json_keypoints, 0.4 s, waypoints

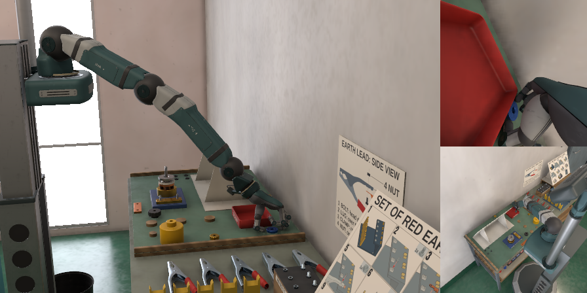R 683 -335 10, 1 -40 -92, 100 0 0, 28, tips 16 17 107, 16 77 107, 6 43 74. Base. Camera 237 -1801 685, 18 95 -25, 98 -19 -1
{"arm": {"points": [682.6, -287.1, 120.2, 659.0, -335.2, 10.1, 707.4, -335.0, 10.3], "thumb": [15.9, 16.8, 106.7], "index": [16.0, 77.1, 107.4], "middle": [6.1, 43.2, 74.1]}, "base": [0.0, 0.0, 0.000]}

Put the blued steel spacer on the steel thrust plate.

{"arm": {"points": [682.5, -287.0, 118.6, 662.6, -334.3, 8.2, 703.3, -334.3, 8.3], "thumb": [16.7, 20.6, 106.4], "index": [17.1, 71.1, 107.4], "middle": [6.1, 43.2, 73.5]}, "base": [-0.2, 0.0, -0.001]}
